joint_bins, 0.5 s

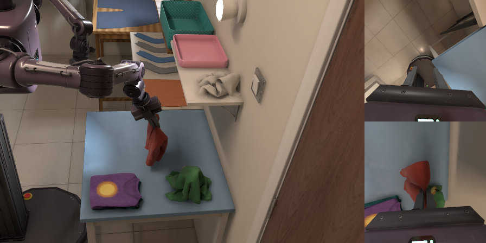R joints 97 23 -117 96 -57 -20 -110, 565 -82 216, 44 0 -90, 90 0 44, 6. L joints 73 91 -111 131 -60 -24 -6, 252 330 142, 0 0 -100, 76 -65 0, 41. Torso joints 830. Base. Camera 410 -1249 1203, 17 76 -63, 99 -14 9

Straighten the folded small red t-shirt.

118 105 129 110 130 119 135 13 128 128 128 128 128 128 129 95 128 128 128 128
